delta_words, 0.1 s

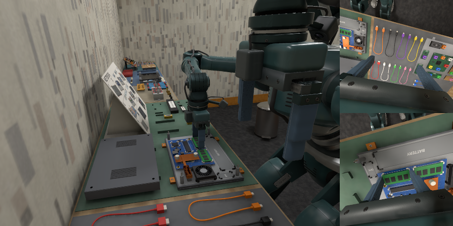R 83 370 659, 0 100 0, 15 0 -99, 67. L 132 141 274, 0 100 0, 15 0 -99, 110. Base. Camera 407, -2 37 93, 100 5 0

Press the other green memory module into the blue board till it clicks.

R down 1 close 5 B500500500
